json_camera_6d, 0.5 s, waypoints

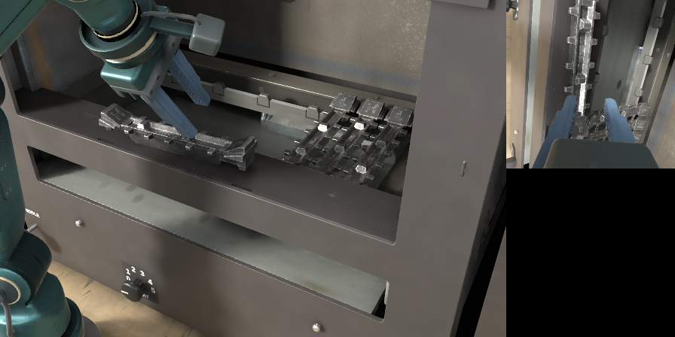R -67 -62 634, 29 39 87, 34 -90 28, 30. Camera 489, -3 -82 -57
{"arm": {"position": [-0.067, -0.062, 0.634], "rotation": [-0.893, -0.215, 0.395, 0.341, -0.896, 0.283], "gripper": 0.030}}

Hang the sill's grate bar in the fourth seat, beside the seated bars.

{"arm": {"position": [-0.084, -0.049, 0.655], "rotation": [-0.892, -0.264, 0.367, 0.411, -0.813, 0.412], "gripper": 0.030}}
